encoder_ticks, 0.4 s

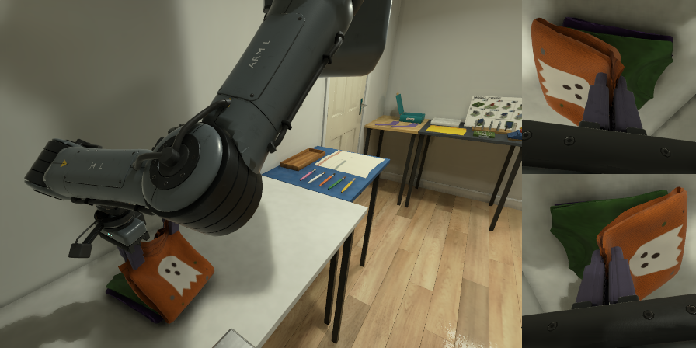R joints 13 -4 -42 85 -44 -87 26, 389 76 998, 16 7 -98, -86 49 -11, 9. L joints 32 34 -48 86 -78 -36 -3, 442 187 989, 2 -18 -98, 86 -49 11, 9. Torso joints 759. Base. Camera 165 658 1393, -4 -92 -40, -100 5 -3
2193,2007,1573,3017,1543,1063,2341,9,2412,2438,1506,3026,1155,1637,2013,9,759,0,0,2048

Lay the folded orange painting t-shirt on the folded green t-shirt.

2204,1980,1672,2927,1511,1115,2281,8,2482,2350,1465,2853,1132,1633,1985,4,759,0,0,2048
